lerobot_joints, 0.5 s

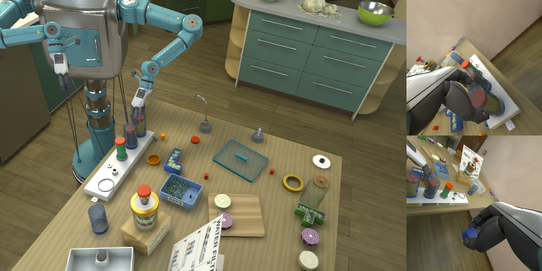R joints 84 18 -85 125 47 -95 86, 376 12 280, 0 0 -100, 96 28 0, 22, tips 15 25 124, 21 63 125, 4 63 125. L joints 80 80 -107 124 40 -39 50, 392 318 151, -1 0 -100, -96 29 1, 64, tips 15 -7 124, 21 -86 125, 4 -86 125. Torso joints 439. Base. Camera 1531 534 1146, -72 6 -69, -1 100 9
{"right_j1.pos": 84.0, "right_j2.pos": 17.8, "right_j3.pos": -85.4, "right_j4.pos": 124.6, "right_j5.pos": 47.3, "right_j6.pos": -95.1, "right_j7.pos": 86.4, "right_grip.pos": 23, "right_thumb_x.pos": 15.5, "right_thumb_y.pos": 25.3, "right_thumb_z.pos": 124.1, "right_index_x.pos": 21.2, "right_index_y.pos": 62.8, "right_index_z.pos": 125.3, "right_middle_x.pos": 4.2, "right_middle_y.pos": 62.6, "right_middle_z.pos": 125.2, "left_j1.pos": 79.8, "left_j2.pos": 80.3, "left_j3.pos": -107.0, "left_j4.pos": 124.5, "left_j5.pos": 40.5, "left_j6.pos": -39.2, "left_j7.pos": 50.5, "left_grip.pos": 66, "left_thumb_x.pos": 15.0, "left_thumb_y.pos": -7.2, "left_thumb_z.pos": 124.5, "left_index_x.pos": 20.9, "left_index_y.pos": -86.3, "left_index_z.pos": 125.3, "left_middle_x.pos": 4.3, "left_middle_y.pos": -85.9, "left_middle_z.pos": 125.2, "t1.pos": 438.7, "forward.pos": 0.0, "left.pos": 0.0, "turn_left.pos": 0.0}

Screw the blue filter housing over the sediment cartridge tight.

{"right_j1.pos": 84.2, "right_j2.pos": 17.7, "right_j3.pos": -85.2, "right_j4.pos": 124.7, "right_j5.pos": 47.4, "right_j6.pos": -95.3, "right_j7.pos": 86.4, "right_grip.pos": 8, "right_thumb_x.pos": 16.6, "right_thumb_y.pos": 40.3, "right_thumb_z.pos": 120.1, "right_index_x.pos": 20.6, "right_index_y.pos": 51.6, "right_index_z.pos": 121.3, "right_middle_x.pos": 4.4, "right_middle_y.pos": 58.6, "right_middle_z.pos": 123.7, "left_j1.pos": 74.6, "left_j2.pos": 64.0, "left_j3.pos": -100.8, "left_j4.pos": 128.3, "left_j5.pos": 31.7, "left_j6.pos": -88.4, "left_j7.pos": 113.9, "left_grip.pos": 66, "left_thumb_x.pos": 15.3, "left_thumb_y.pos": -7.2, "left_thumb_z.pos": 124.5, "left_index_x.pos": 21.1, "left_index_y.pos": -86.4, "left_index_z.pos": 125.3, "left_middle_x.pos": 4.0, "left_middle_y.pos": -85.9, "left_middle_z.pos": 125.3, "t1.pos": 437.7, "forward.pos": -0.2, "left.pos": 0.1, "turn_left.pos": 0.0}
